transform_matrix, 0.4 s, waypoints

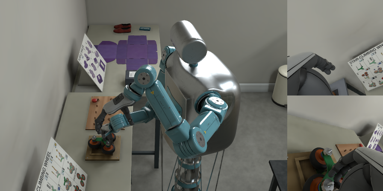R 410 -155 89, 0 0 -100, 26 -97 0, 26, tips 12 25 124, 24 66 125, 7 68 126. L 464 328 592, 0 0 -100, -100 0 0, 96, tips 15 12 123, 21 -106 124, 4 -106 125. Base. Camera 668 1327 1437, -24 -78 -58, -96 29 0
right matrix: 0.966 0.257 -0.003 0.410 0.257 -0.966 -0.003 -0.155 -0.003 0.002 -1.000 0.089; gripper: 0.026; thumb: 0.012 0.025 0.124; index: 0.024 0.066 0.125; middle: 0.007 0.068 0.126
left matrix: 0.001 -1.000 -0.001 0.464 -1.000 -0.001 0.000 0.328 0.000 0.001 -1.000 0.592; gripper: 0.096; thumb: 0.015 0.012 0.123; index: 0.021 -0.106 0.124; middle: 0.004 -0.106 0.125
base: 0.000 0.000 0.000

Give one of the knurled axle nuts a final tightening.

right matrix: 0.966 0.258 -0.001 0.411 0.258 -0.966 -0.005 -0.155 -0.002 0.004 -1.000 0.093; gripper: 0.030; thumb: 0.014 0.024 0.124; index: 0.024 0.069 0.125; middle: 0.007 0.069 0.125
left matrix: 0.000 -1.000 0.000 0.464 -1.000 0.000 -0.001 0.328 0.001 0.000 -1.000 0.592
